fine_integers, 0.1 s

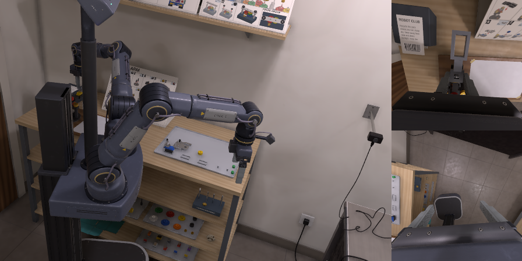R 528 -188 360, 0 0 -100, 0 -100 0, 110. L -246 689 176, 0 0 -100, 93 -37 0, 31. Base. Camera 272 -1218 1136, 7 85 -52, 99 -1 13
52755,-18842,35958,31399,-19,-6,11000,-24551,68864,17649,26043,17558,-25,3140,0,0,0

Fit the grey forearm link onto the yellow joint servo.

52740,-18841,35967,31409,-19,3,11000,-24574,68900,17161,26050,17561,-18,2009,10,-5,-5
